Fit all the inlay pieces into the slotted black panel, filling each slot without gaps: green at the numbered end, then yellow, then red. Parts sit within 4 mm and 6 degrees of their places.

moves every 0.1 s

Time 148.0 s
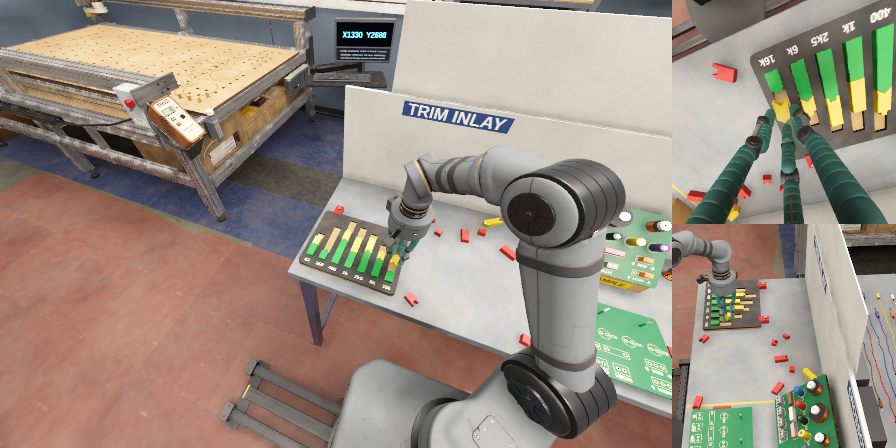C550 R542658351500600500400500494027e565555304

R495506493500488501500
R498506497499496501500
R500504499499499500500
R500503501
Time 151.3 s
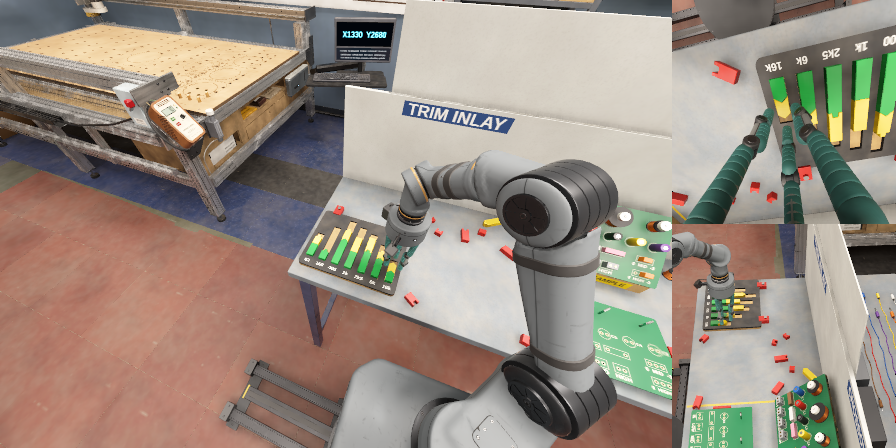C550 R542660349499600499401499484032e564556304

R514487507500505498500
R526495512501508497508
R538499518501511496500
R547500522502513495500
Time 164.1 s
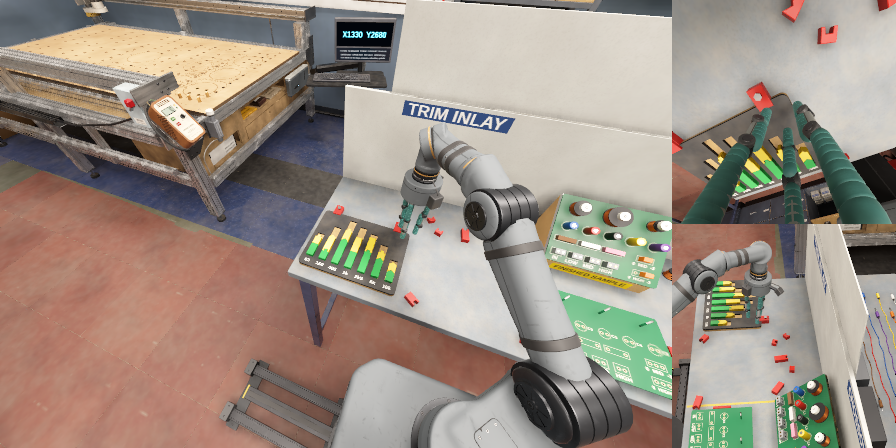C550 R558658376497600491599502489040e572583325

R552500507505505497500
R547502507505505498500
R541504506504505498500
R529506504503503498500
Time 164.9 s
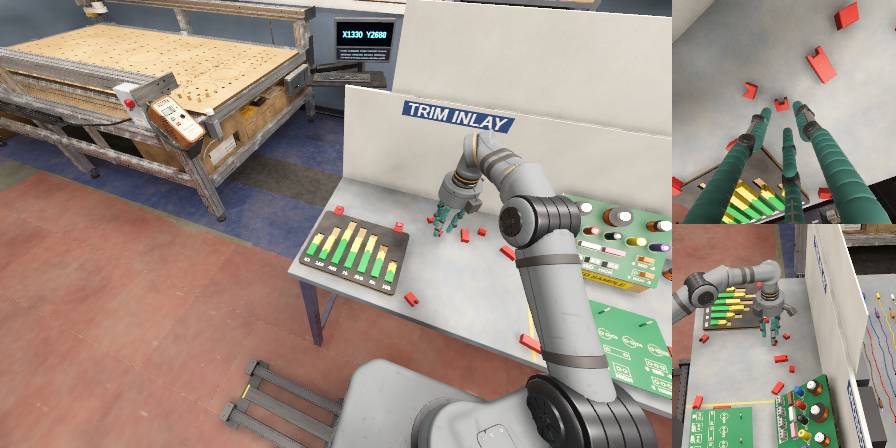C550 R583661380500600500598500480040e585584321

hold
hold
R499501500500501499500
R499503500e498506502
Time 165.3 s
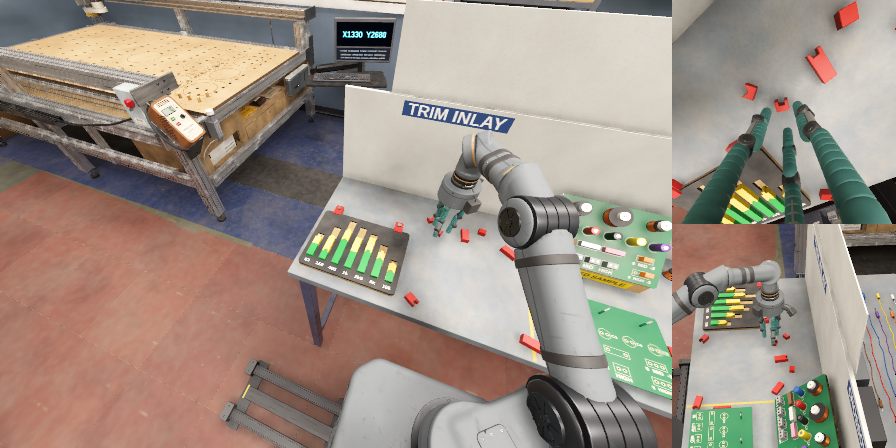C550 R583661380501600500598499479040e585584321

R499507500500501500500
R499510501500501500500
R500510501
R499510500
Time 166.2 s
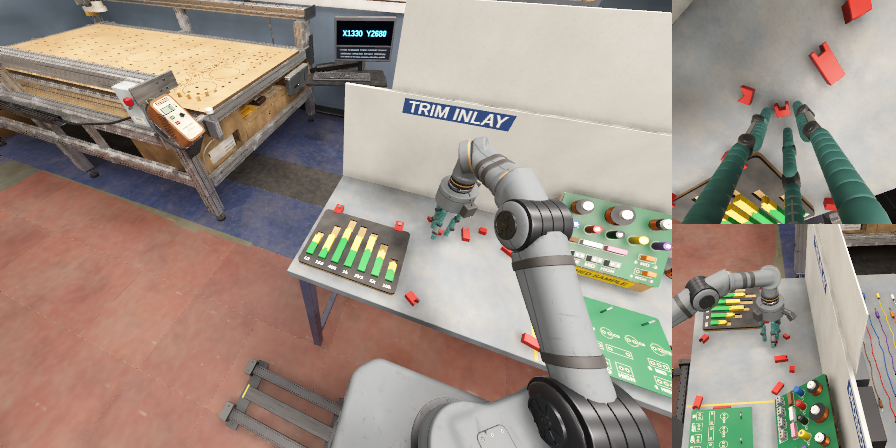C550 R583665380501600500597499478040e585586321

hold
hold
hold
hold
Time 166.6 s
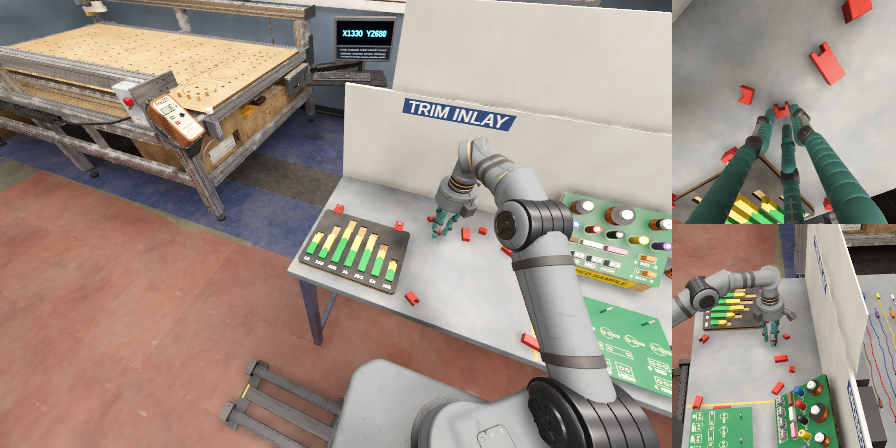C550 R583665380501600500597499478027e585586321

hold
R500497500
R500493500
R500488500
R500485500
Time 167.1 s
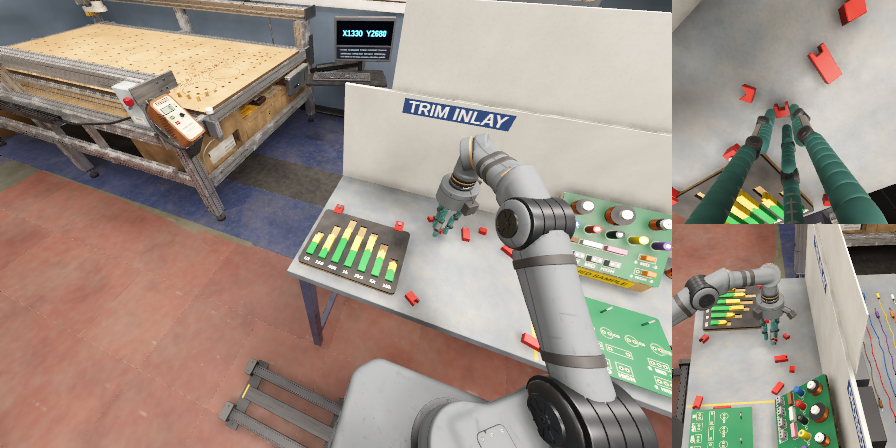C550 R583663380501600500597499478027e585585321

R500487500
R500492500
hold
R500499500
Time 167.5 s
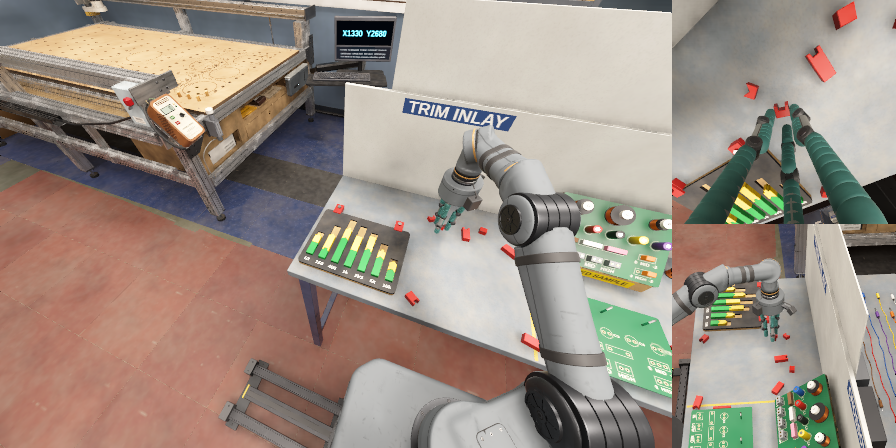C550 R583658380501600500597499478027e585583321

hold
hold
R497498499500497500500
R491496499500491500500
R480493498500478500500
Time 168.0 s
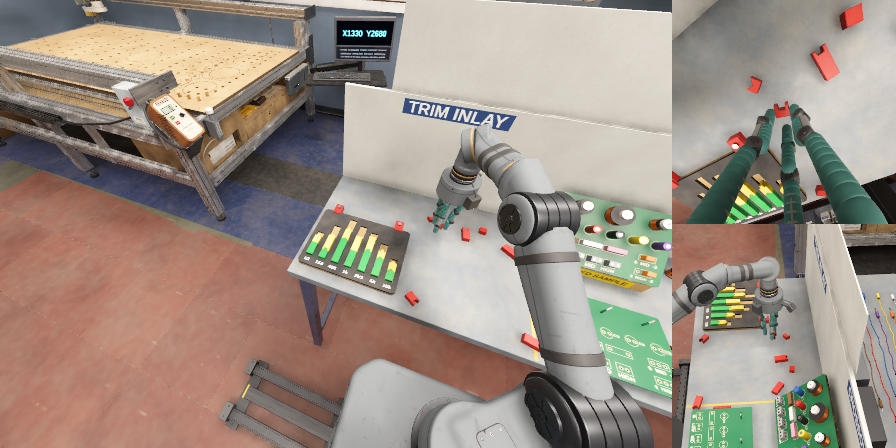C550 R580657380501600500599499488027e584582321

R468493496500465500500
R460494496500457500500
R457497497500452500500
R456499498500451500500
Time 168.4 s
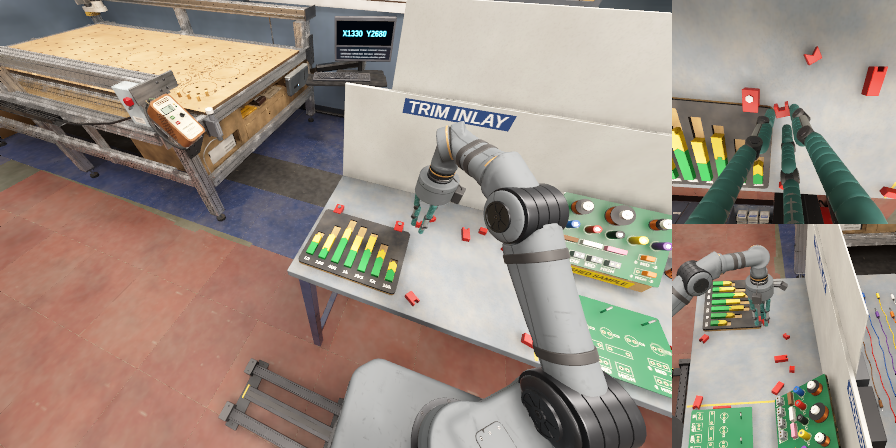C550 R563655378501600501585499553027e575577320

R456500499500451500500
R456500499500450500500e476499505
R455500500500450500500e475500506
R455500501500451500500e474501508
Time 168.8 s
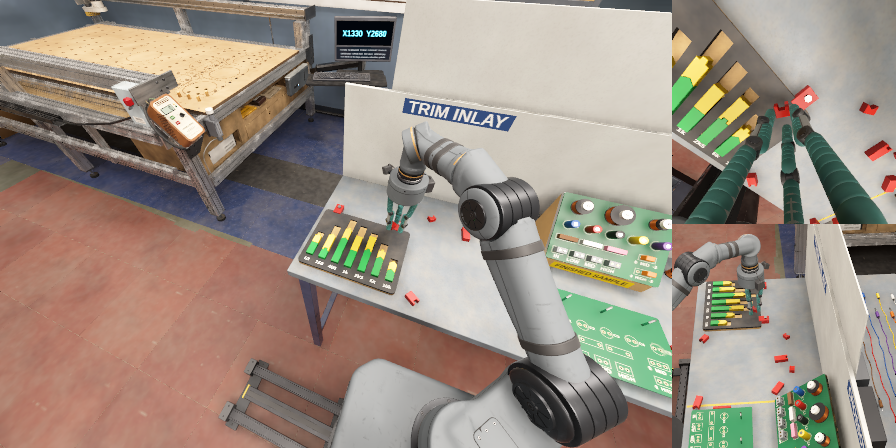C550 R543655378500600501524499597027e564576321

R454500503500451501500
R453500503500450501500
R452500503500450500500
R451500503500451500500
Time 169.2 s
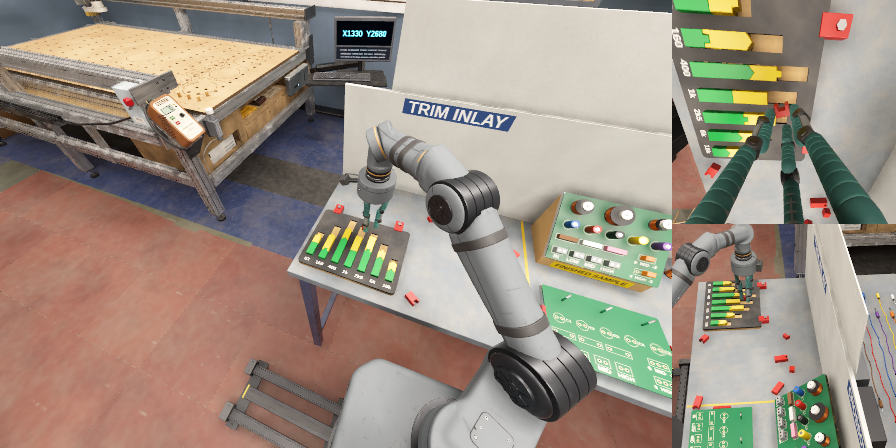C550 R522655379499600500451499587027e552577326

R450500503500451500500
R450500503501450501500
R450500503501451501500
R452500502501454500500e463510510
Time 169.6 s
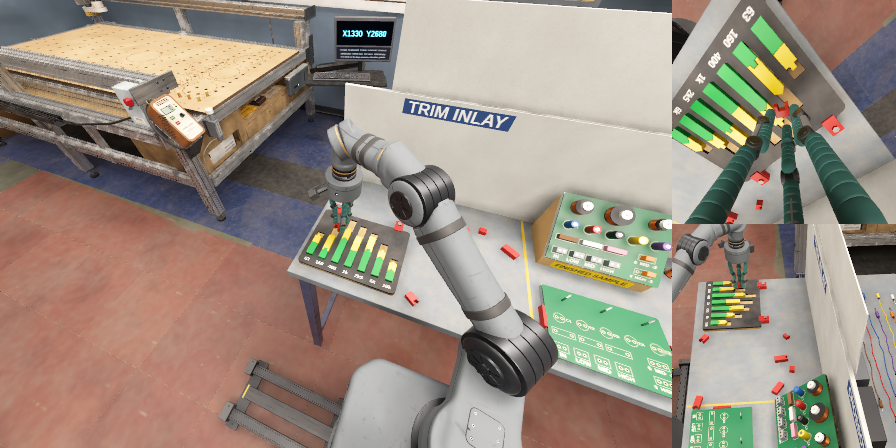C550 R500655380499600500405499530027e536578331

R456501501500459500500
R467502501500469500500
R479504500501480500500
R489506500501489501500
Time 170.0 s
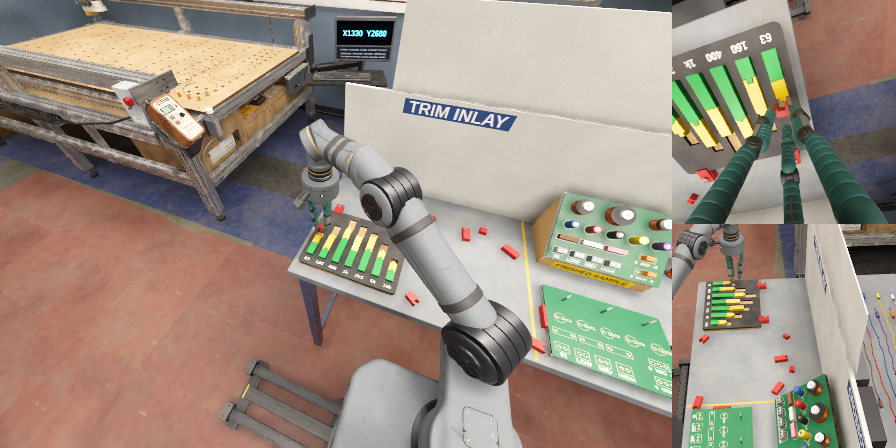C550 R487656380499600499401499489027e524581334

R496506500500496501500
R499504501
R500502501
hold
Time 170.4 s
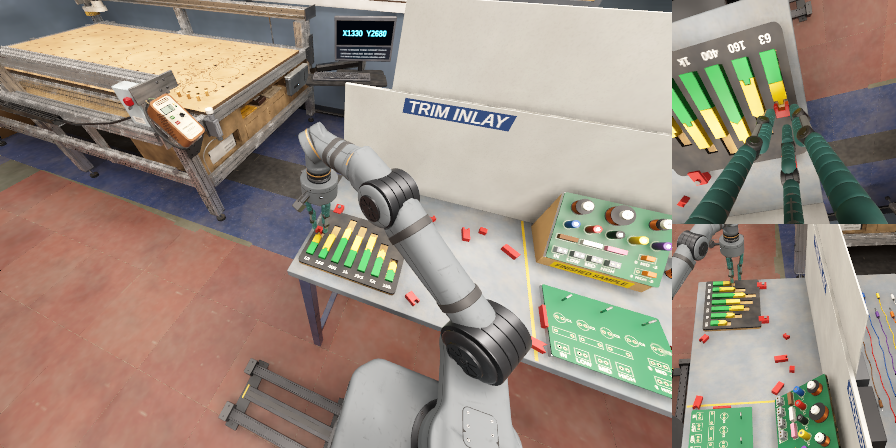C550 R486658381499600499401499487027e523582334

hold
hold
hold
R500501500501499500500
hold
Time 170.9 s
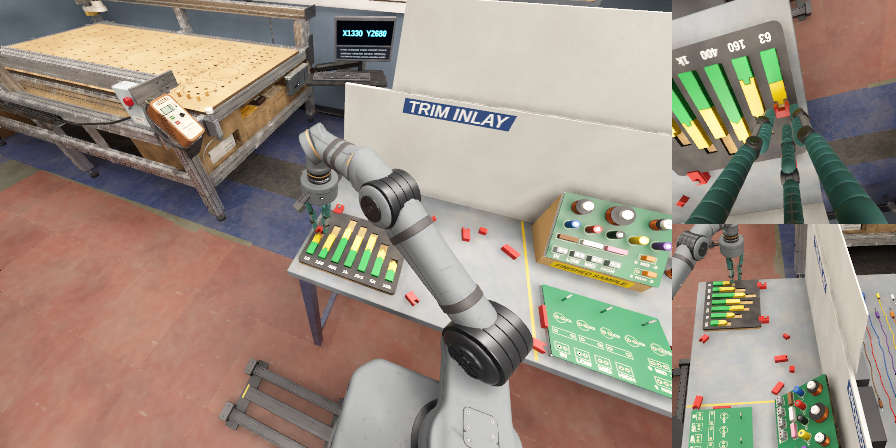C550 R486658381499600500401499486027e523582334

R500503499500499499500
R500506499
R500508500
R500508500
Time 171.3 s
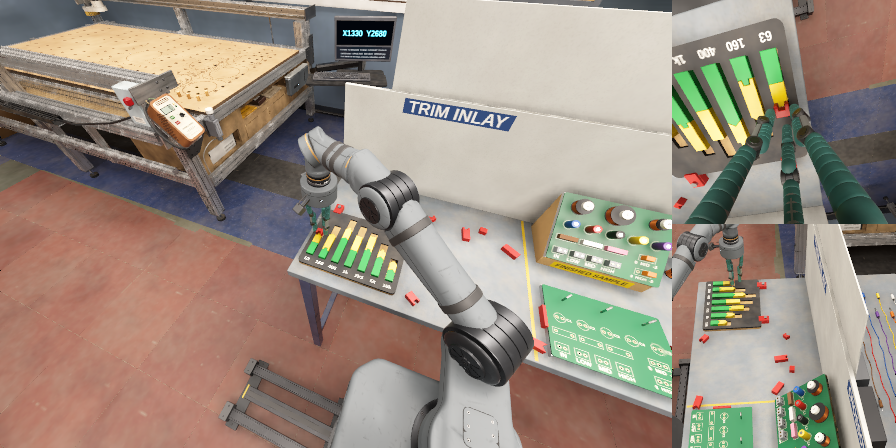C550 R486661381499600500401499486027e523583334

R500508500
R500507500
R500504500
R500502500
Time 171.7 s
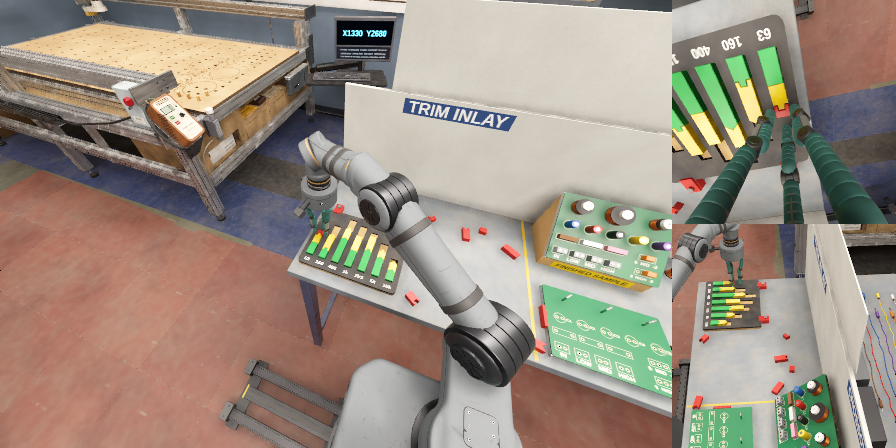C550 R486663380500600500401499486027e523585334

hold
hold
R500500500500500500505
hold
hold
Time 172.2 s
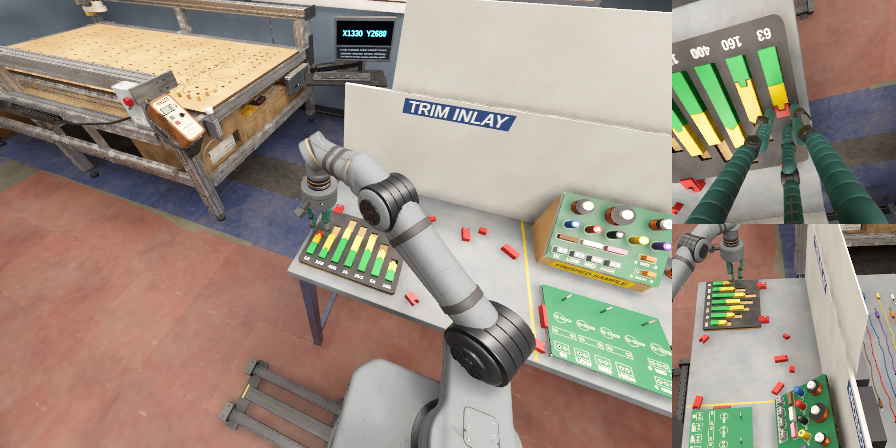C550 R486663381499600500401499486032e523585334

hold
hold
hold
R500496500
R500491500
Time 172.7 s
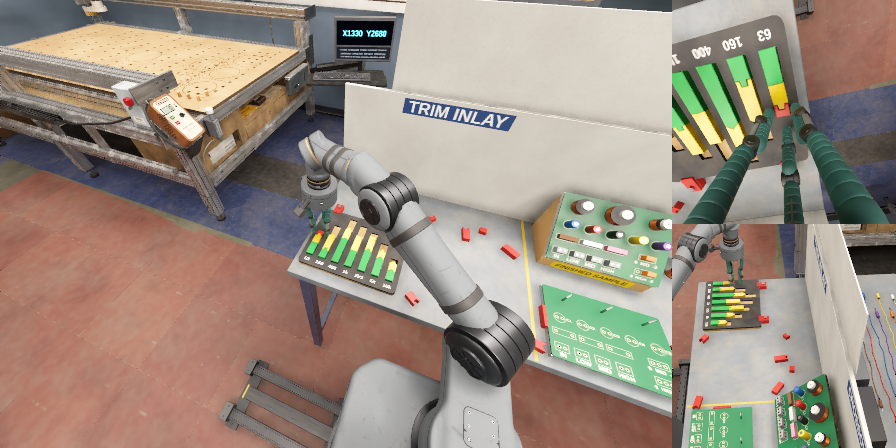C550 R486662380499600500401499486032e523584334

R501487500
R503485500500502500500
R512488500500509500500
R523494499500517500508
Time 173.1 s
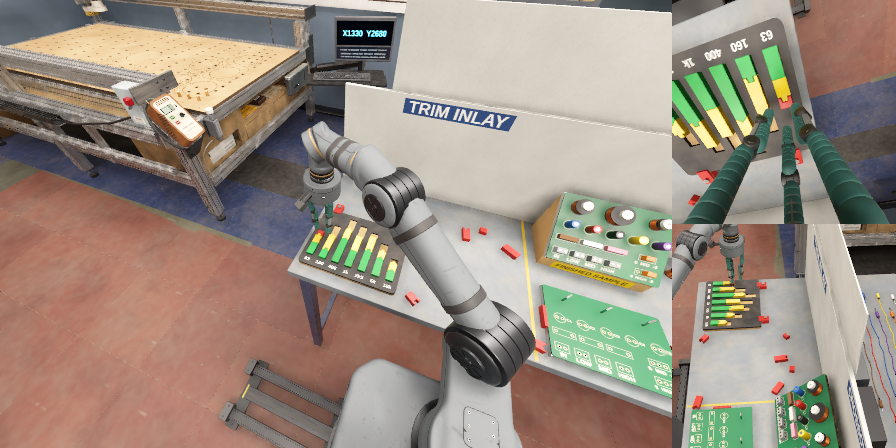C550 R490657380499600500400499495032e525581333

R537498498500526500500
R547499498499533500500
R551500498499537500500e538496492
R551500498500537500500e537498491
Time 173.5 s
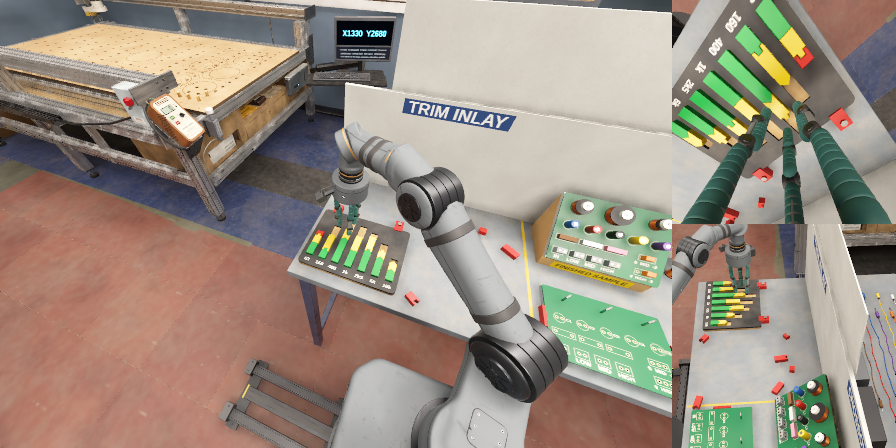C550 R510657380499600500410499545040e539578330

R552500497499537500500
R552500497499538500500
R552500498499538500500
R551500498500538500500
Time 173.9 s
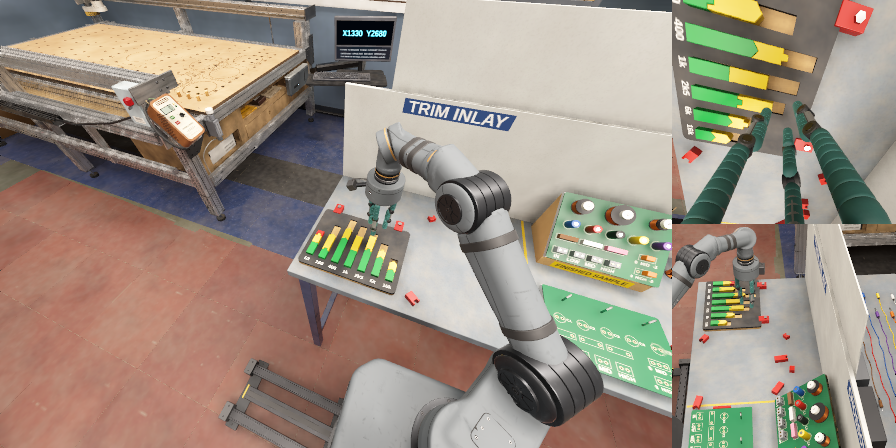C550 R533656379499600500450499586040e555576325

R552500498500538499500
R552500497499537499500
R552500498499537500500
R552500498500538500500e530502492
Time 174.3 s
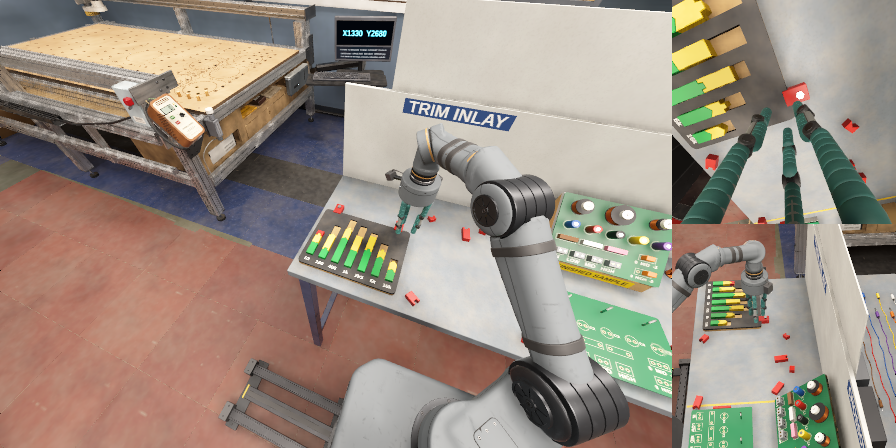C550 R556657378499600500505500600040e569574321

R551500498500538499500e528504491
R551500497500537499500
R552500498500537500500
R552501498500538500500
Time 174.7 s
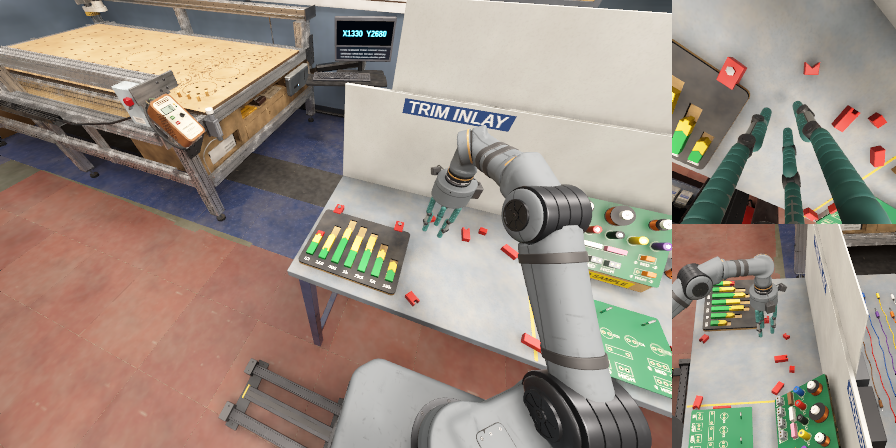C550 R579657377500600500560500580040e582576318

R551500498500537499500
R549500498500536499500
R544502498500532500500
R537505498500527500500
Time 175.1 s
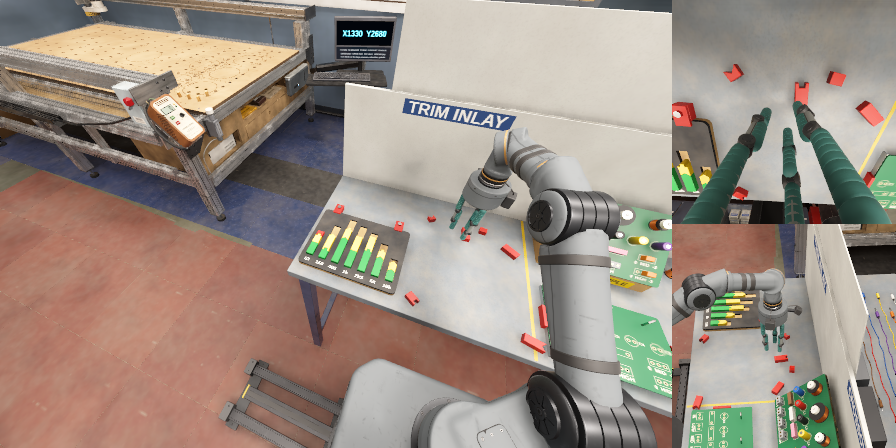C550 R600657376500600500592500540040e593577317

R526506499500519499500
R515506500500511499500
R506504501501505499500
R502502500
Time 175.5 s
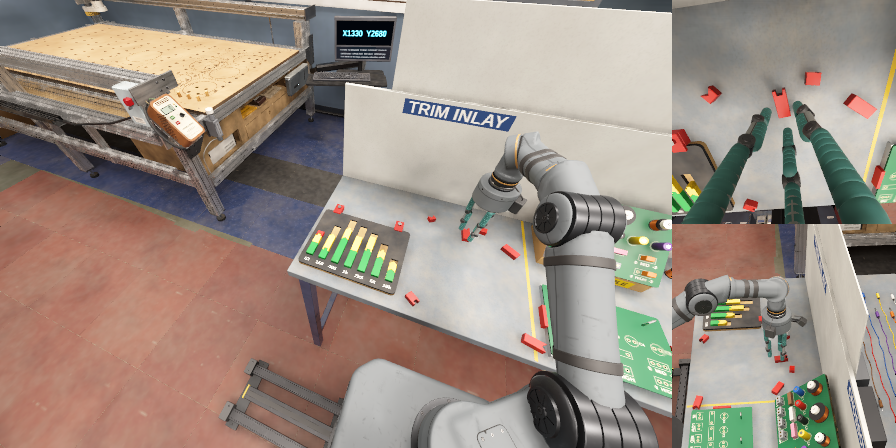C550 R606660376501600500597499525040e597579317

hold
hold
hold
R499502500
R499504500500501500500
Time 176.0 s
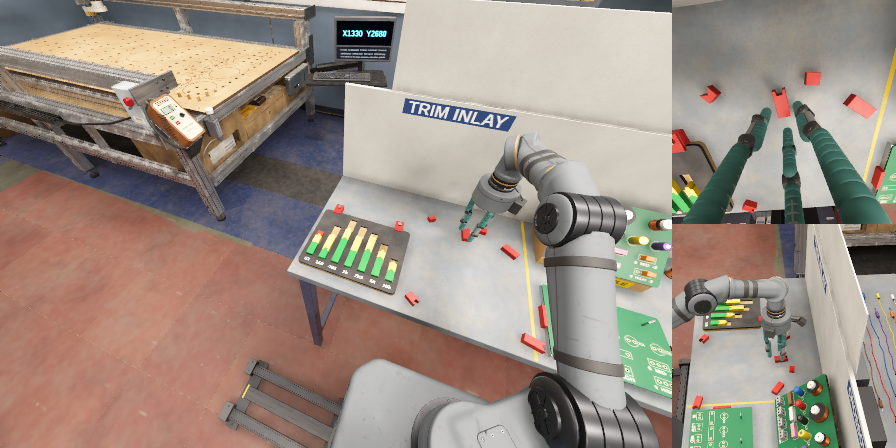C550 R606660376501600501597499525040e597579317

R499508500e500507501
R500511501e501510502
R500510500
R500509500
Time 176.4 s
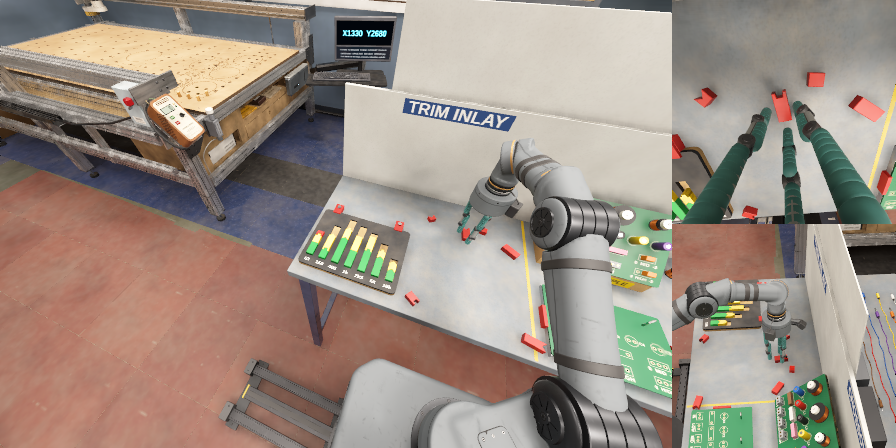C550 R606664376501600500597499524040e597583317

R500506500
R500503500
hold
hold
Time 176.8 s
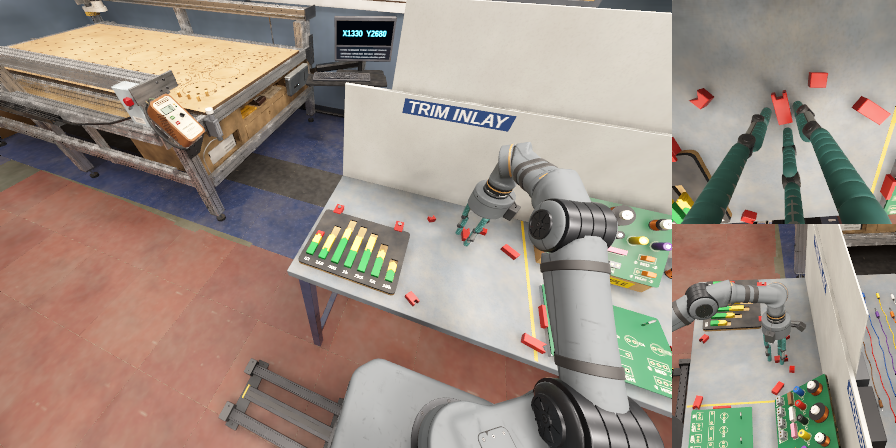C550 R605666376501600501597499525040e597583317

hold
R500500500500500500484
hold
hold
hold
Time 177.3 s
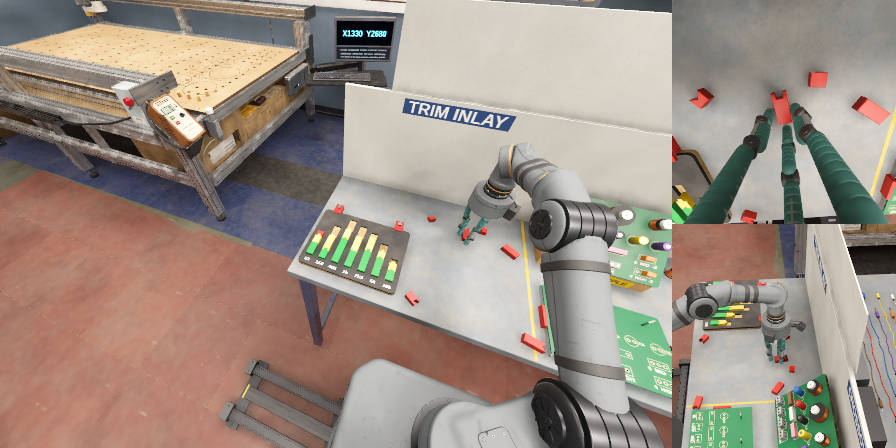C550 R605666376501600501597499525028e597583317

hold
hold
R500498500
R500496500
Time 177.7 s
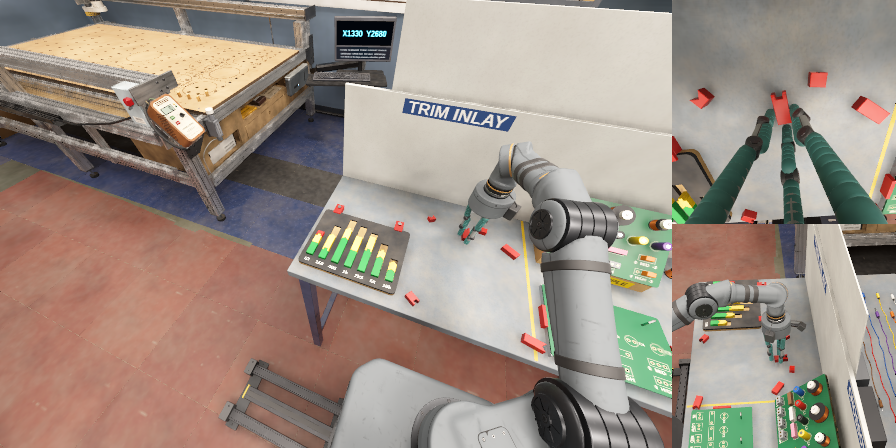C550 R605665376501600501597499525027e597583317

R500491500
R500485500
R500485500
R500490500
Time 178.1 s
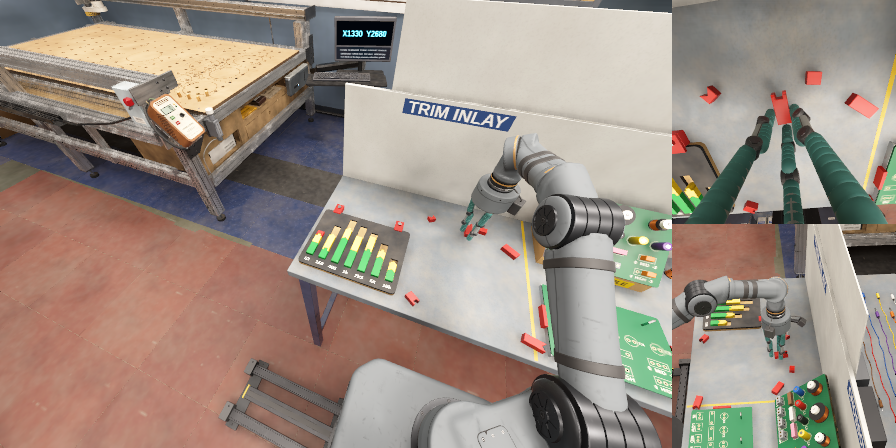C550 R606660376501600501597499525027e597580317

R500494500
hold
hold
hold
R497499501500497500500
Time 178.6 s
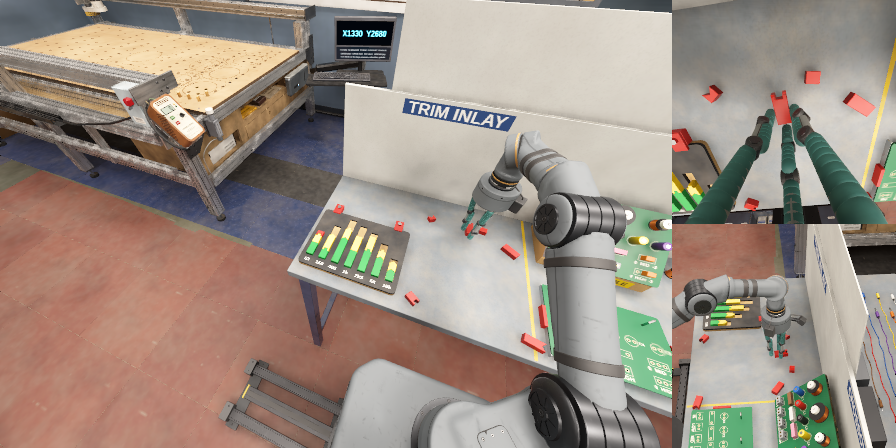C550 R606659376501600501597499525027e597580317

R493497501500492500500
R482494501500482500500
R471492502500471500500
R463493504500463500500
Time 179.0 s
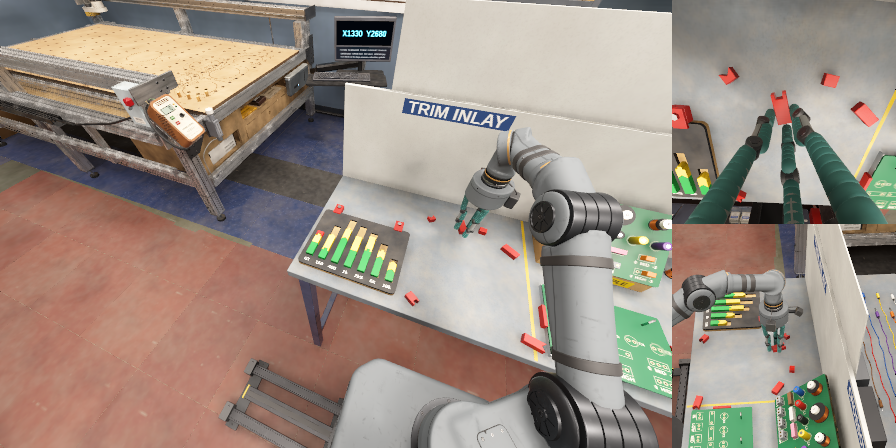C550 R598656376501600501587499550027e593577317

R459497505499458500500
R457499507500456500500
R457500508500455500500e477499508
R456499508500455500500e476501509
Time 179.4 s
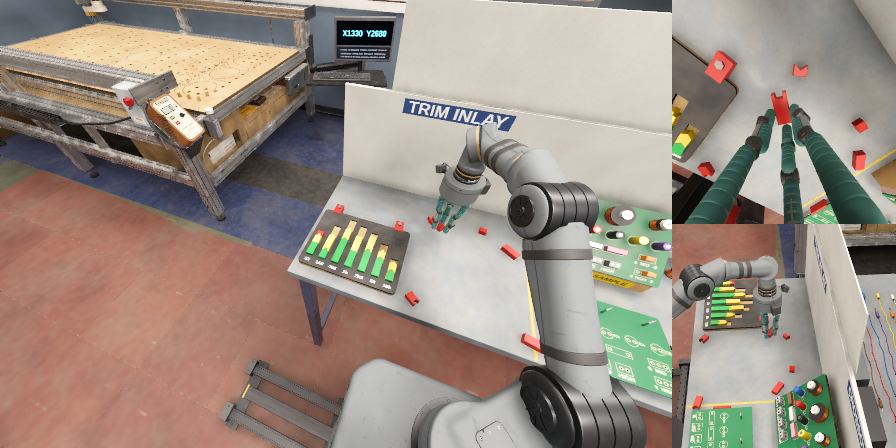C550 R580655379500600501538499593027e583575320

R455500508500455500500e475500510
R455500509500456500500e475502511
R454500510500456500500
R453500510500455500500
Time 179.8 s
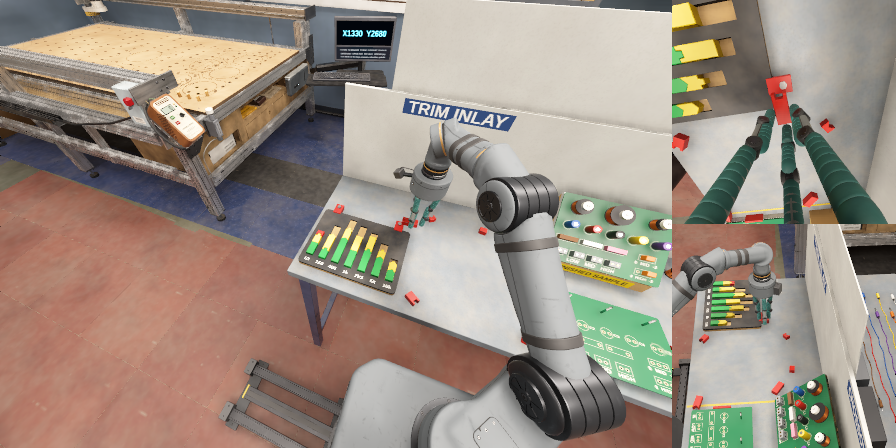C550 R559655383500600501470499596027e571576325

R451500510500455500500
R451500510500456500500
R450500510501456501500
R450500510501456501500
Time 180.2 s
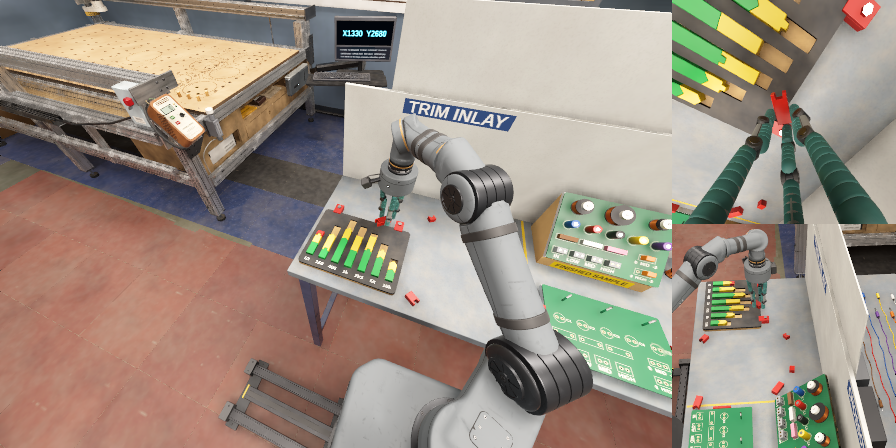C550 R538655387499600501417499555027e557577331

R450500508500457500500
R454500507500462500500
R462501506500468500500
R474502504501477500500
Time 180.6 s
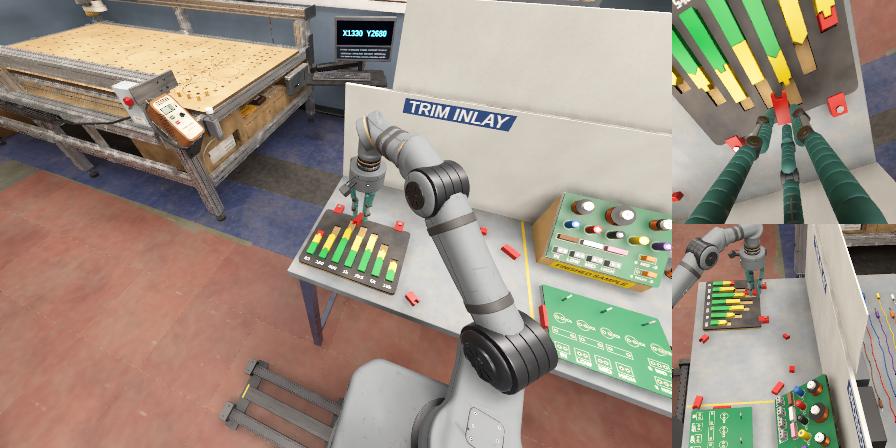C550 R518655390499600500400499500027e543579337

R484505502501485500500
R492506501501493500500
R497505501500498501500
R500504500e502506502
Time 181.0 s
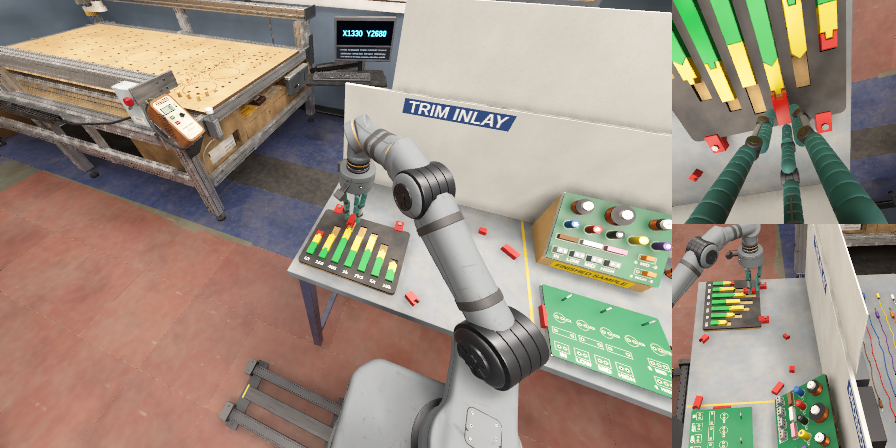C550 R513658391499600500401499486027e539581338

R501502500500500500500
hold
hold
R500501500500499500500
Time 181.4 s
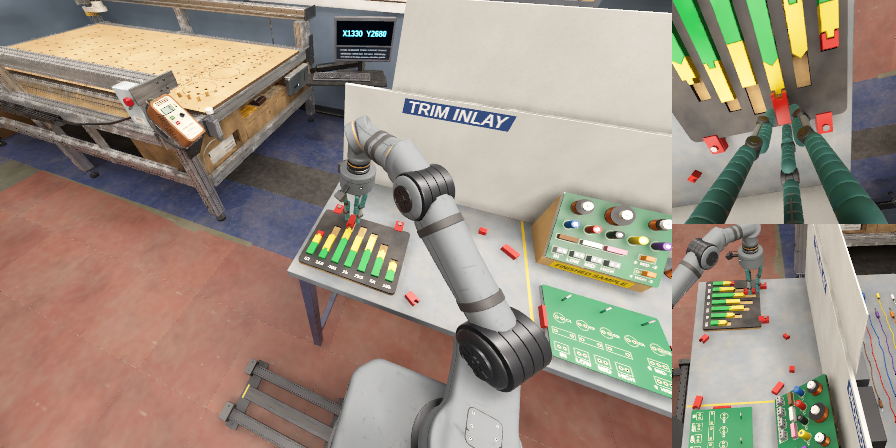C550 R513658391499600500401499485027e540582338

R500501500499498500500
R500503500
R500505501
R501508500
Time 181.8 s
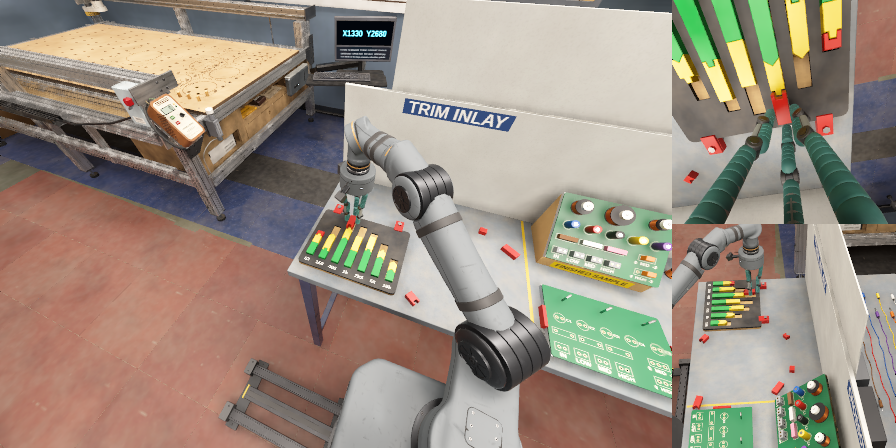C550 R513660391499600499401499484027e539583339

R500508500
R500508500
R499507500
R500505500
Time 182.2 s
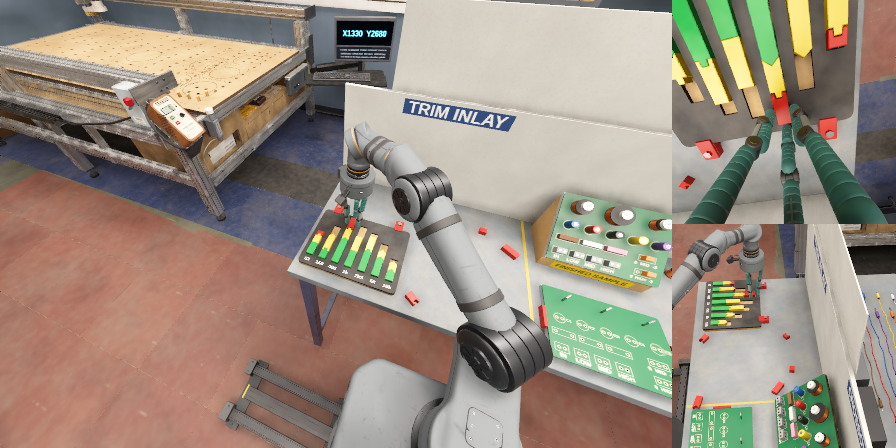C550 R513663391499600499401499484027e540585339

hold
hold
hold
R500501500500499500505
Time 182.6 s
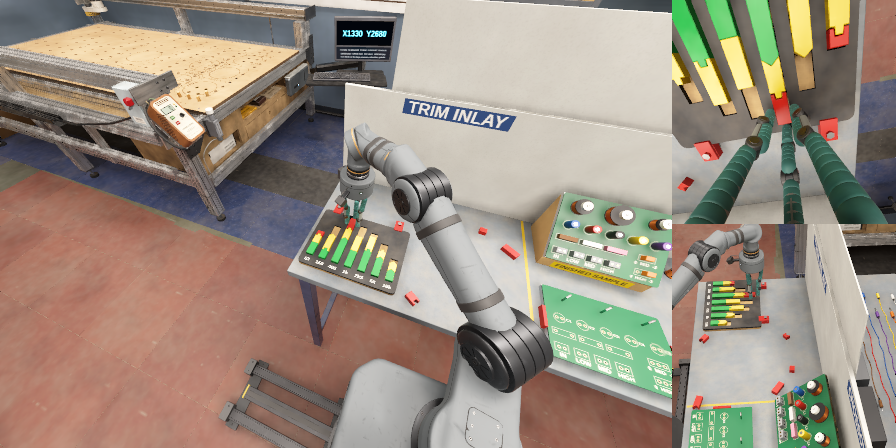C550 R513664391499600499401499484027e540585339

hold
R500500500500500500500
hold
hold
hold
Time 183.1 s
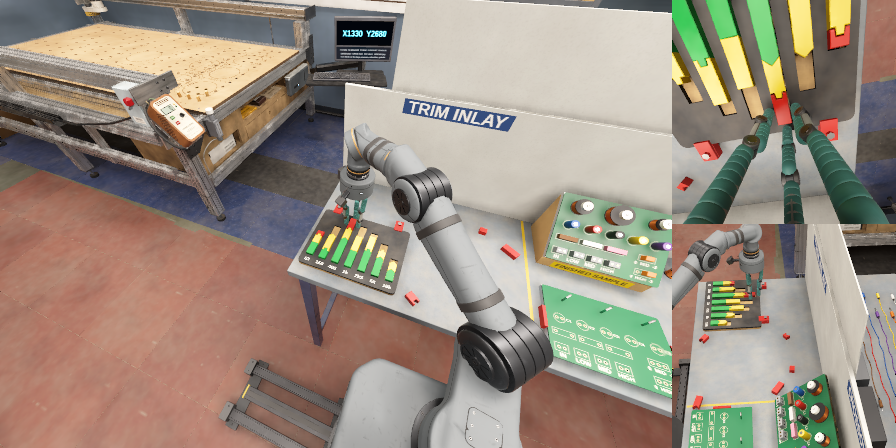C550 R513664391499600499401499483032e540585339

R500496500
R500491500
R501486500
R503484499500499500500
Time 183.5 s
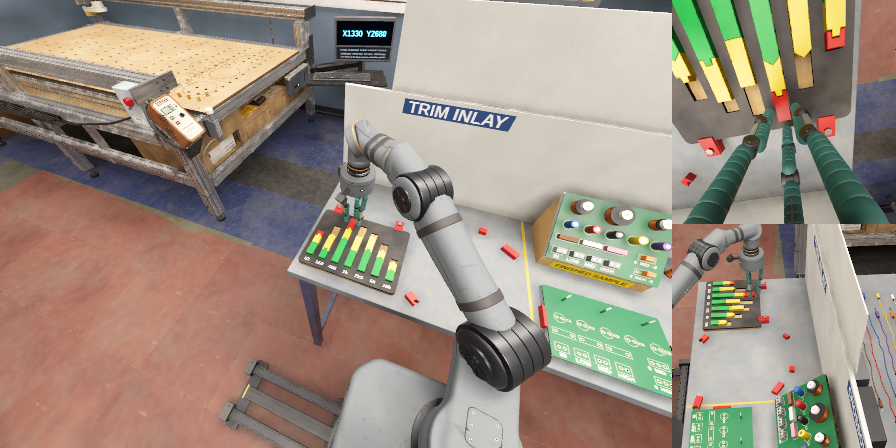C550 R513660391499600499401499483032e540583338

R513489497500497500500
R526495495500495500508
R539498492500492500500
R548499489500490500500
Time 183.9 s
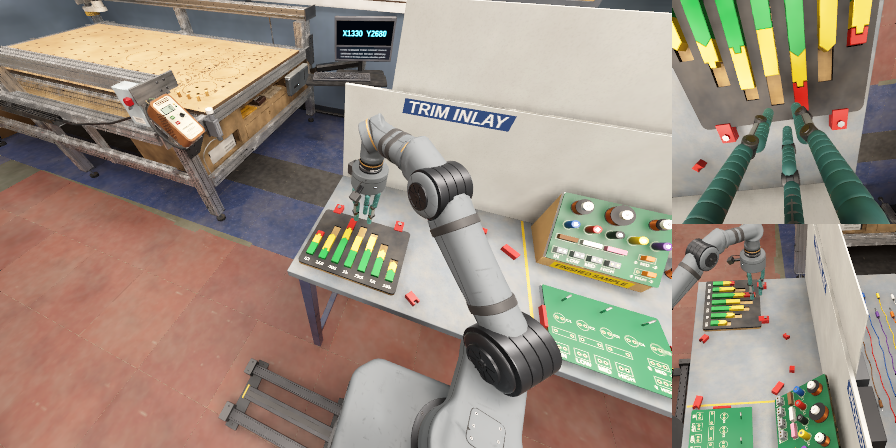C550 R524657389499600500403499475037e548578335

R551500488500489500500
R552500489500489500500e536492484
R552500489499489500500
R552500489499489500500
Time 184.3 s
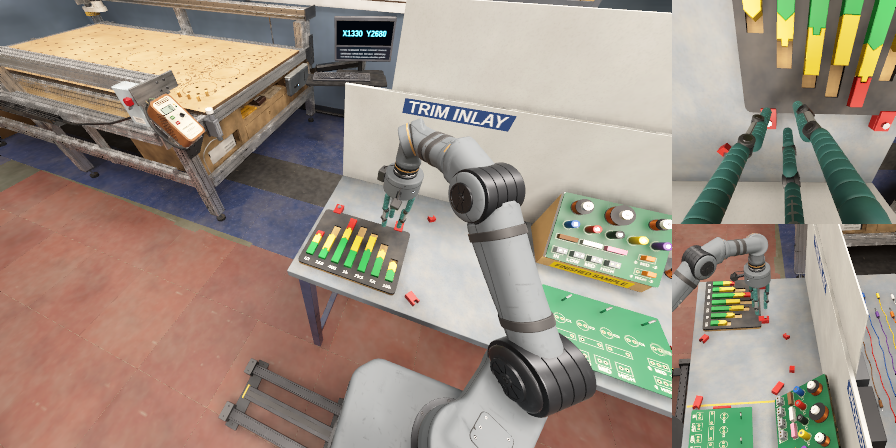C550 R547657384499600500409499459040e563574328

R552500488500489499500
R552500488500489499500
R552500488500489500500
R552500489500489500500
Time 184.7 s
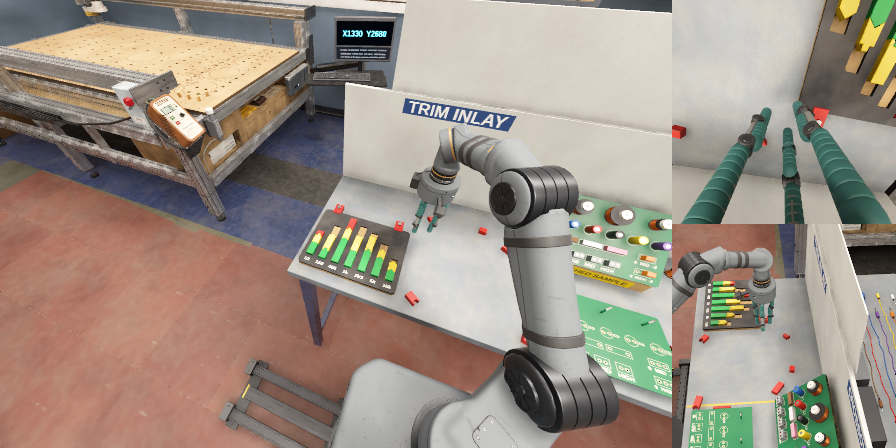C550 R570657379499600500417499444040e577570321

R552500489500489499500
R552500489499489499500e527500490
R552500489499488500500e528502491
R553500489500489500500e528502491
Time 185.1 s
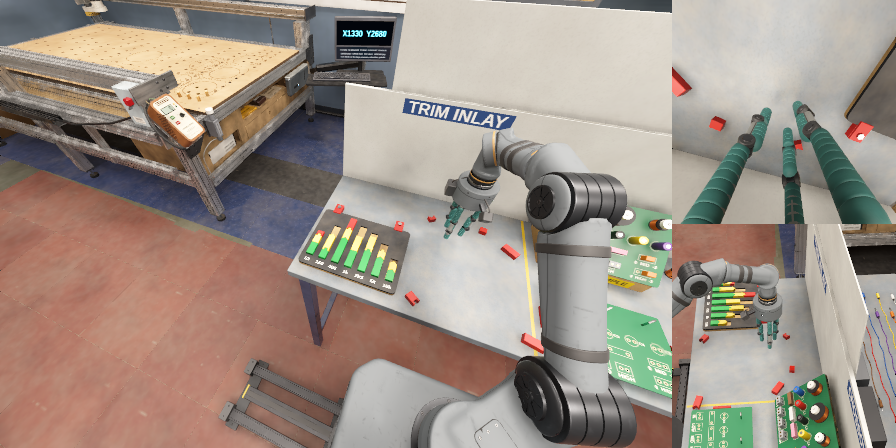C550 R593657374499600500428499430040e590569317

R552500489500489499500
R551500488500489499500
R551500489500489500500
R551500489500489500500
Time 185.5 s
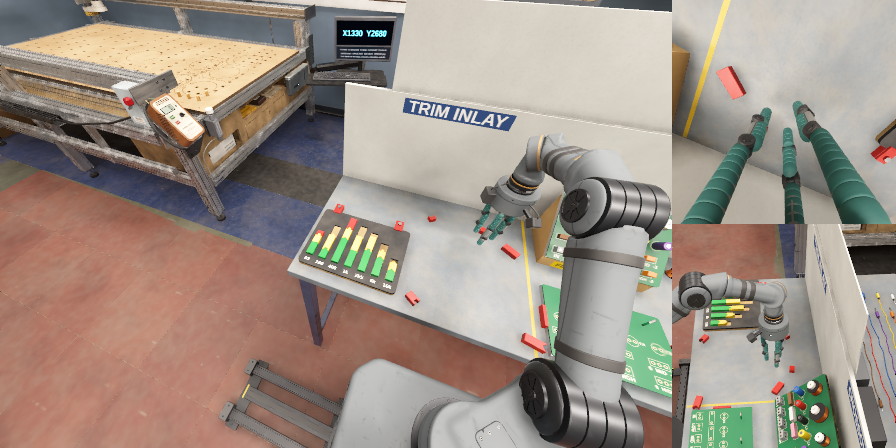C550 R616657369499600500441499419040e601570313

R546502490500490499500
R538505492500491499500
R527506495500494499500
R517506497500497499500
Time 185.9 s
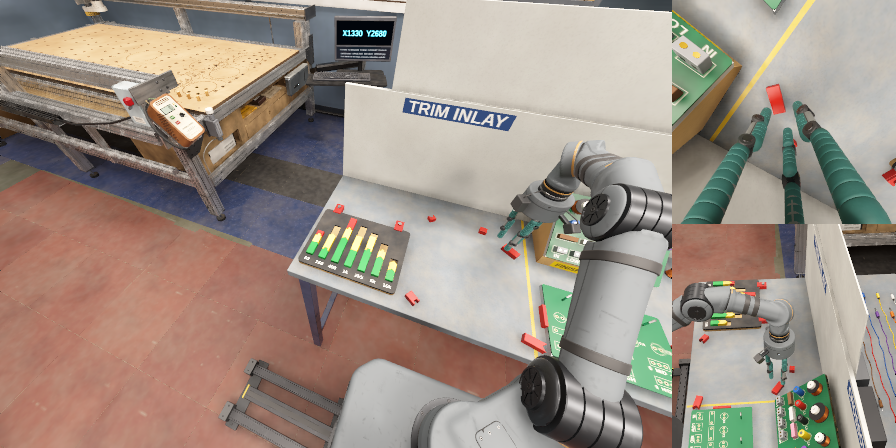C550 R633658365499600500452499412040e610573312

R507504499
R502502500
R500501500
R500501500500499500500
